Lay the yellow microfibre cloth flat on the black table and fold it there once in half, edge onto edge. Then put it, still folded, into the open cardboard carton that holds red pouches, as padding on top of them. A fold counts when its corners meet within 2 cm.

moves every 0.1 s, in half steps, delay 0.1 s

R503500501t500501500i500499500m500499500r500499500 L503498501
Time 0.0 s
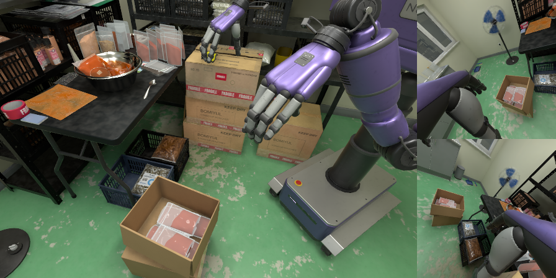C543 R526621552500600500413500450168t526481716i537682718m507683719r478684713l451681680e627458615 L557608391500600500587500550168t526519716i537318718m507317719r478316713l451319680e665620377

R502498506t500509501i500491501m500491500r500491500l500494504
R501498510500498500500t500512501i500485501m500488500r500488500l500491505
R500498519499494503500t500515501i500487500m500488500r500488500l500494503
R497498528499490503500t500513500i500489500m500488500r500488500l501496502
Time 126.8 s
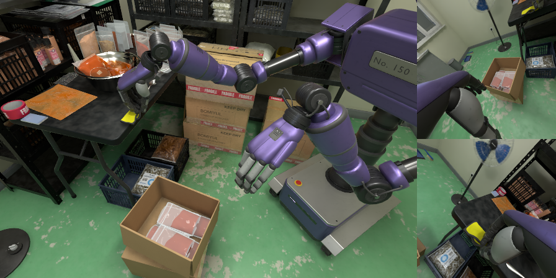C543 R421659474505600508400505501000t526569717i537596719m507595719r478591713l452595691e554632514 L558670391510599506586488550168t526519716i537318718m507317719r478316713l451319680e666673378

R493502504499502498500
R491502505i500502501
R491502505502500499500
R491502505
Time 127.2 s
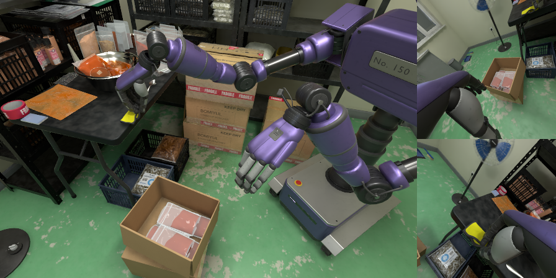C543 R420659474507599508400507501000t526568717i537595719m507595719r478591713l452595691e553629513 L558670391510599506586488550168t526519716i537318718m507317719r478316713l451319680e666673378

R491502505501502502500
R491502505t501500500
R491502505500502500500
R491502505
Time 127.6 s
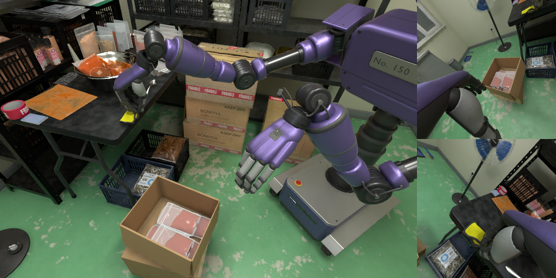C543 R418659474509599508400509502001t526568717i537595719m507595719r478591713l452595691e551625512 L558670391510599506586488550168t526519716i537318718m507317719r478316713l451319680e666673378

R491500505
R492502507501500502500
R494502506
hold
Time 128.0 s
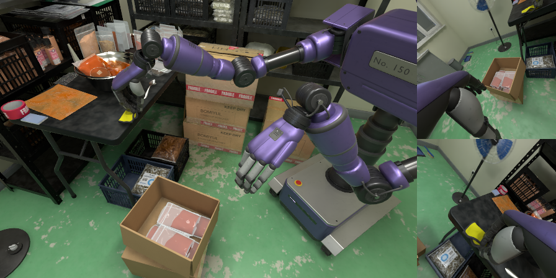C543 R416659475510599508400510501001t526568717i537595719m507595719r478591713l452595691e551622512 L558670391510599506586488550168t526519716i537318718m507317719r478316713l451319680e666673378

hold
hold
hold
hold
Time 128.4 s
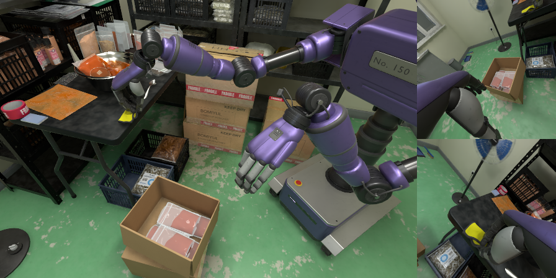C543 R416659475509599508400509502001t526568717i537595719m507595719r478591713l452595691e551623512 L558670391510599506586488550168t526519716i537318718m507317719r478316713l451319680e666673378

hold
hold
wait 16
R503502503t500497500i500505501m500503500r500505500l500504500
R505500503t500491500i500511501m500510500r500512500l499513500
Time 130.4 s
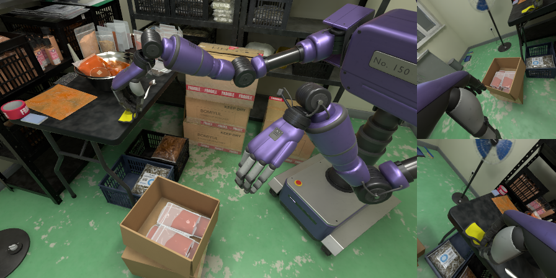C543 R416659475509599508400509502001t526568717i537595719m507595719r478592713l452595691e551623512 L558670391510599506586488550168t526519716i537318718m507317719r478316713l451319680e666673378

R508502504501500504500t500487500i500514501m500514500r501510499l500511499
R508502504i500513501r500512500l501510499
R506502504501502502500t500494500i500510500r500509501l501509500
R506502504501502502500i500508501r499507501
